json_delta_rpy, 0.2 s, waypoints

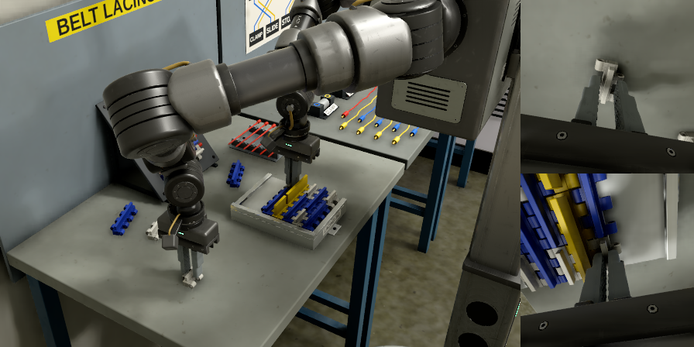R 363 38 58, 0 0 -100, 100 0 0, 5. L 398 385 29, 0 0 -100, 100 7 0, 18. Base. Camera -181 1057 815, 44 -71 -54, -85 -53 0

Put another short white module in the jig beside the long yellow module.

{"right": {"position": {"x": -0.1, "y": 0.0, "z": 0.1}, "grip": 0.00}, "left": {"position": {"x": 0.0, "y": -0.3, "z": -2.1}, "rotation": {"roll": 0.2, "pitch": -0.4, "yaw": -0.5}}}
